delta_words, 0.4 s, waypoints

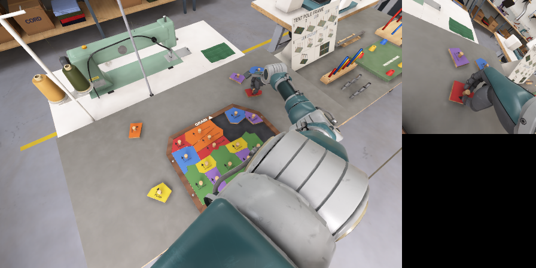R 276 671 662, 0 100 -1, 1 1 100, 14, tips 15 32 124, 23 61 125, 6 60 125, -10 41 66, -22 39 60. Base. Head -44 59. Camera 697, 0 86 51, 100 0 0

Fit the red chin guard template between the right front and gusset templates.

R right 0 close 11t500504500i500494500m500493500r500500500l501500499 B500500500
